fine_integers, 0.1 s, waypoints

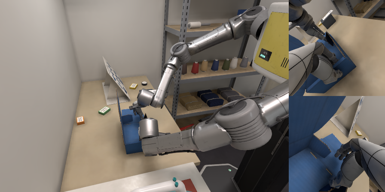R 678 -223 54, -8 -2 -100, 35 -94 -1, 64, tips 12 10 134, 25 91 135, 6 91 135, -11 91 132. L 646 7 51, 7 0 -100, -3 100 0, 3, tips 17 -39 133, 26 -59 136, 7 -58 134, -12 -56 131. Base. Camera 691 599 700, -5 -86 -51, -100 6 0
67796,-22309,5441,30877,5579,-1351,6446,1198,1026,13387,2518,9097,13546,629,9087,13491,-1129,9135,13155,64605,684,5111,-534,30698,35,316,1679,-3942,13333,2578,-5944,13601,652,-5811,13432,-1170,-5617,13141,0,0,0

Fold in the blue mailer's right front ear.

71061,-25568,7161,30587,7073,-1529,6540,1223,980,13386,2522,9113,13547,630,9091,13487,-1127,9062,13154,64412,832,4552,-476,30725,26,0,2166,-7769,11345,1999,-3472,12376,553,-4853,12880,-1127,-4971,12845,-17,19,0
